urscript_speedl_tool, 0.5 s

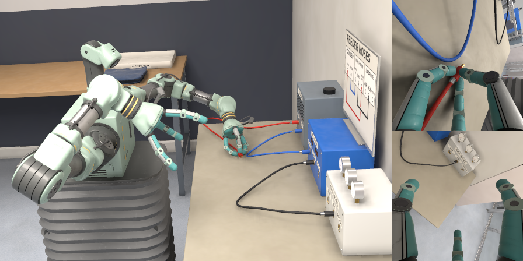R -65 530 1296, 78 62 4, 23 -23 -95, 142, tips 0 -82 147, 71 41 147, -71 41 147. L 119 865 1961, 18 57 -80, 12 -82 -56, 11, tips 0 12 145, 13 -4 145, -13 -4 145. Base. Camera 880, -2 36 93, 100 6 0

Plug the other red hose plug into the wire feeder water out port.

speedl(in_tool([0.000, -0.001, 0.000, 0.00, 0.00, 0.00]), a=5) # right
rq_move(0) # right
set_thumb([0.000, 0.000, 0.000]) # right
set_index([0.000, 0.000, 0.000]) # right
set_middle([0.000, 0.000, 0.000]) # right
speedl(in_tool([0.011, 0.111, -0.011, -0.03, 0.13, -0.20]), a=5) # left
rq_move(255) # left
set_thumb([0.000, 0.000, 0.000]) # left
set_index([-0.002, 0.000, -0.002]) # left
set_middle([0.001, 0.002, -0.001]) # left
set_base([0.000, 0.000, 0.000])
